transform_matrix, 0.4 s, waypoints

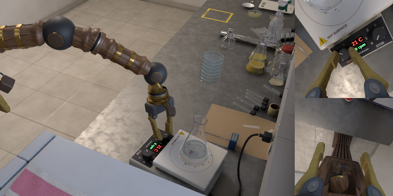R 360 54 1233, 0 0 -100, 0 -100 0, 100. L 634 456 982, 25 -11 -96, -43 -90 0, 28. Camera 893 -273 1716, -32 73 -61, 90 43 4
right matrix: 1.000 -0.001 0.000 0.360 -0.001 -1.000 -0.004 0.054 0.000 0.004 -1.000 1.233; gripper: 0.100
left matrix: 0.868 -0.429 0.250 0.634 -0.413 -0.903 -0.114 0.456 0.275 -0.004 -0.961 0.982; gripper: 0.028

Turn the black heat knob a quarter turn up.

right matrix: 1.000 -0.001 0.001 0.361 -0.001 -1.000 -0.004 0.054 0.001 0.004 -1.000 1.233
left matrix: 0.877 -0.413 0.248 0.634 -0.395 -0.911 -0.121 0.454 0.275 0.008 -0.961 0.980; gripper: 0.038
